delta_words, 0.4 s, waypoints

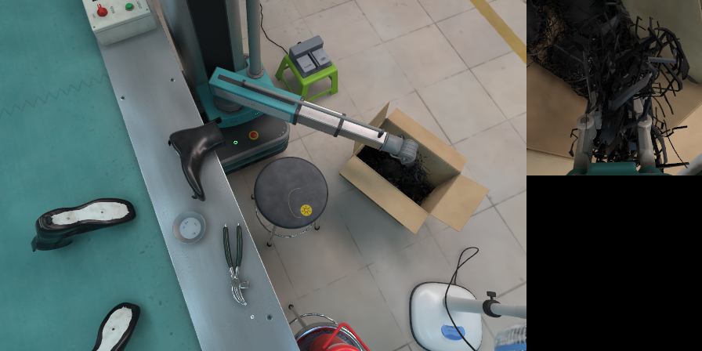R 668 1404 530, 39 92 8, 90 -40 18, 19. Camera 1745, 0 95 31, 100 0 0

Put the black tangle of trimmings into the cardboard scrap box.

R right 0 open 40
